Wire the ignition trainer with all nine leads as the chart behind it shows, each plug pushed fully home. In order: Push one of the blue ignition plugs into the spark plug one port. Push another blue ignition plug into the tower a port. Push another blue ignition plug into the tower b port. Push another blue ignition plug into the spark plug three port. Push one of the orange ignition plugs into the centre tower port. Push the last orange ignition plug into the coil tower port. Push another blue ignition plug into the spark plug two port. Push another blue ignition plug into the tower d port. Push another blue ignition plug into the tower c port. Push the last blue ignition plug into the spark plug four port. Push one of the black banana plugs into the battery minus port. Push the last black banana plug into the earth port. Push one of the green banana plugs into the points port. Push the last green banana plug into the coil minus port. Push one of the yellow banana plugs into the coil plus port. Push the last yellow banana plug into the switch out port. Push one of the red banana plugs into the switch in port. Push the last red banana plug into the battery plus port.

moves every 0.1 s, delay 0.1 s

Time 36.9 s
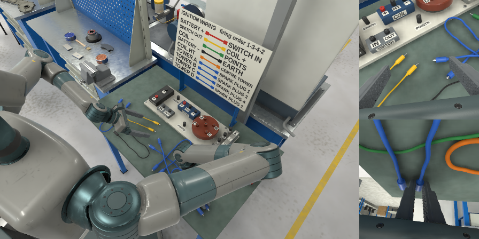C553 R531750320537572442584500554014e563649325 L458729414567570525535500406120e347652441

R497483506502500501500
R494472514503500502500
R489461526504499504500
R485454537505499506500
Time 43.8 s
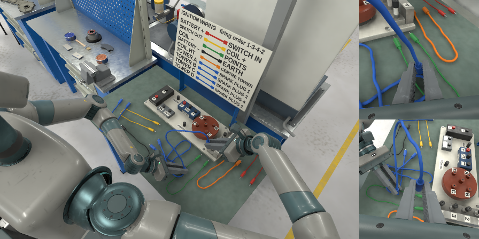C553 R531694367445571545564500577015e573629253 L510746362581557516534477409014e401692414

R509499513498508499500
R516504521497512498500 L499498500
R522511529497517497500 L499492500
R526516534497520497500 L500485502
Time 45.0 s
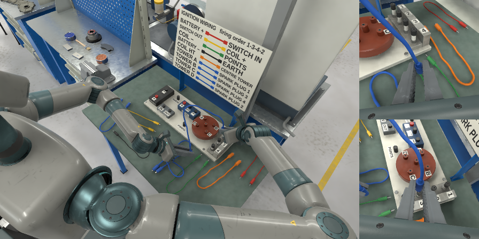C553 R552707394478576561594500533015e576630271 L518732380578561517533483407014e405673426

R528521537504523500500e499522530 L524478560504503505500e509450517
R528521537505522500500e497525529 L524478560504503505500e509450515
R525522533506520500500 L524479561504502505500e511452511
R522522529505518500500 L524481561505502504500e514454507
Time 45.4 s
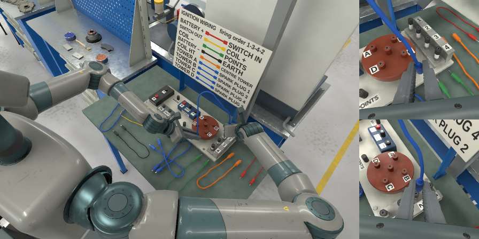C553 R562714405494574567600500509015e576636280 L526726399575564517531490405014e408658432

R516519520504513500500 L524485561505503505500e517457503
R509515512503508500500 L524490560505503505500e519460499
R504509505502504500500 L522496556504503504500e522469495
L518502548504502503500
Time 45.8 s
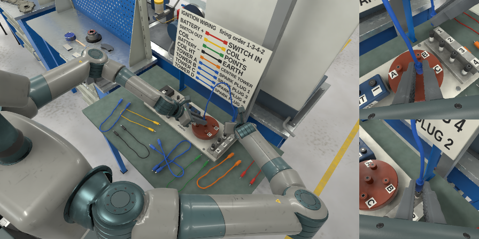C553 R568722414505570571600500493015e574644286 L536722421571568518527497404014e414641433

L512505535503501502500
L507506521
L503504510
hold
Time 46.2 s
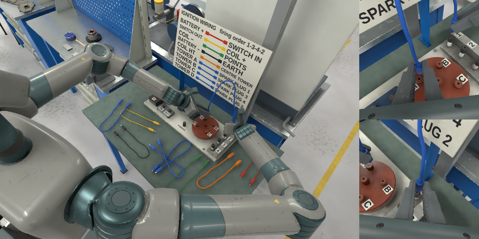C553 R569723414505570571600501492015e574644286 L540723432570569519526500403014e417639432

hold
hold
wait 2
R498499500501500500500 L495500499500500501500
R498500499503500500500 L493500498499500502500
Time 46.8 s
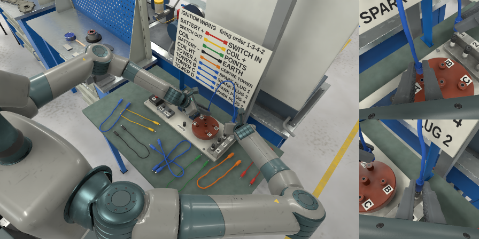C553 R569723414505570571600501492015e574644286 L541724433570569519526500404014e418639431

R498502499504500500500 L490501497499500503500
R498503499505500500500 L490501497499500503500
R498504499505500500500 L491503497
R498505499504500500500 L494505498
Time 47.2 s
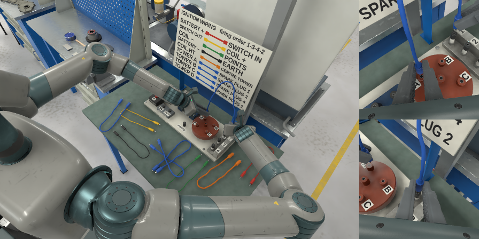C553 R569723414505567574600501492015e574647285 L538725432568571519526500404014e417637432

R498507499 L496507498
R498507500 L497507499
R498508500 L498506499
R499506500 L499505499
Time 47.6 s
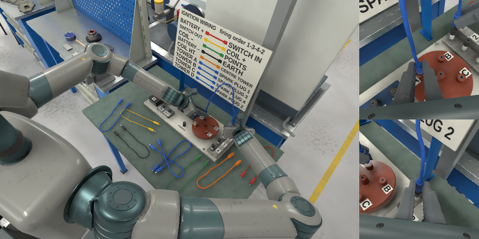C553 R569726414505565576600501492015e573650284 L537727432567572519526500403014e417639432

L498504500
R498502499
hold
hold
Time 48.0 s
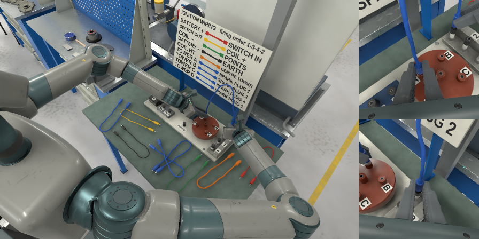C553 R569727414505565576600501492015e573650284 L538728432568571519526500403014e417640432

hold
R498504500500500500500 L498504500
R498507500 L498508500
R498511500 L498511500
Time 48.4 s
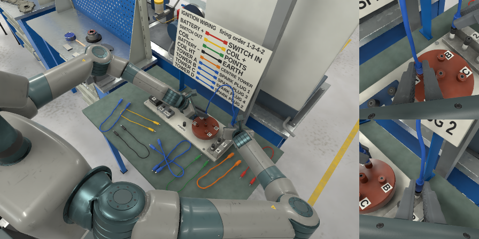C553 R569727414505564576600501492015e573651284 L538728432568571519526500403014e417640432

R498513500 L498513500
R499513500 L498513500
hold
R498506500 L498507500
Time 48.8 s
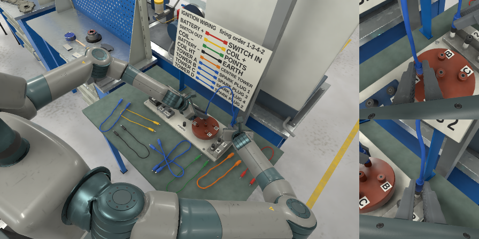C553 R569729414506563577600501492015e572653284 L538730432568571519526500403014e417643431

R498504500 L498505500e505496498
R498501500 L498502500
R498498500 L498499500
hold
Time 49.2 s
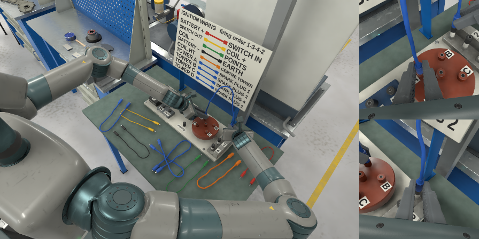C553 R569729414505564577600501492015e572652284 L538730432568571519526500403014e417642431

hold
hold
L498498500
R498498499500500500515 L498498500500500500515
R498498499500500500512 L498498500500500500512
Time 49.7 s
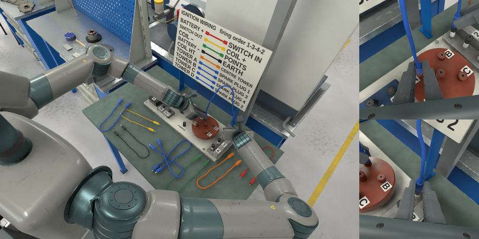C553 R569729414505565576600501492015e573652284 L538730432567572518526500403014e418640431

hold
hold
hold
hold
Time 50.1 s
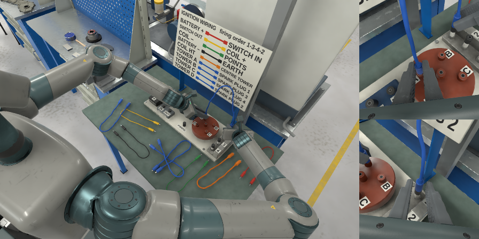C553 R569729414505565576600501492027e573652284 L538729432567572518526500403020e418640431

hold
hold
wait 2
R499498500 L499499498
hold
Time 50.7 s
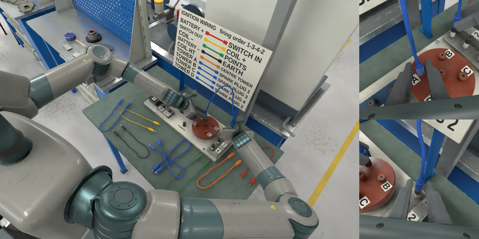C553 R569729414505565576600501492027e573652284 L538729432567572518526500403026e418640431

R499499500
hold
L498499499
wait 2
R498495495 L495496499
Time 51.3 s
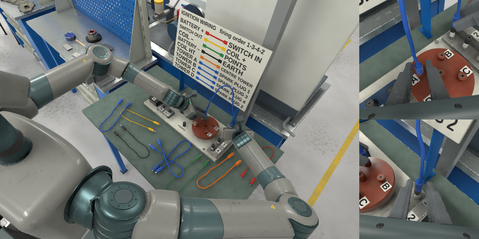C553 R569729414505565576600501492027e573651284 L538729431567572518526500403026e418640431

R497491491 L491492498
R497484482 L485484496
R496479474 L479477494501500501500
R493480461 L475475493503502503500
